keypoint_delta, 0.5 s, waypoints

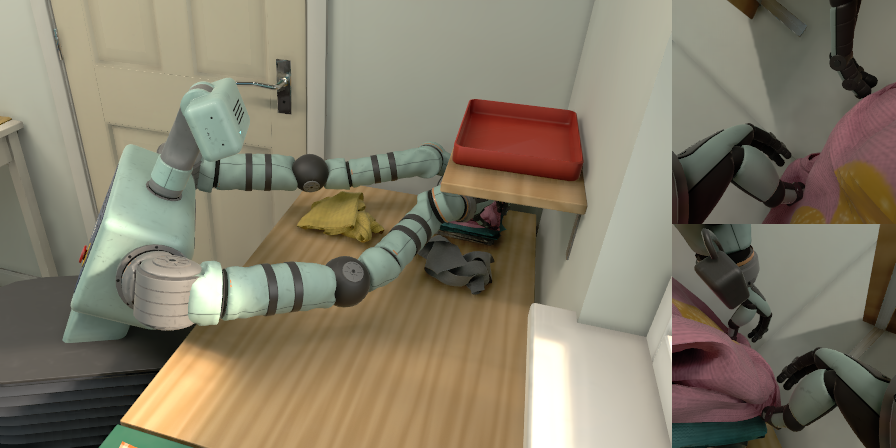R 379 649 1116, 53 79 29, 70 -61 38, 33, tips 13 17 104, 18 62 105, 3 62 105. L 420 650 1242, 60 80 3, -80 60 -5, 33, tips 13 -17 104, 18 -62 105, 3 -62 105. Base. Camera 723, 1 52 86, 100 -2 0

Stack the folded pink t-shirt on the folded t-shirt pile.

R505484496502499502507491504t500500500i500500500m500500500 L505484499505499501509491501t501502501i500500500m500500500 B500500500
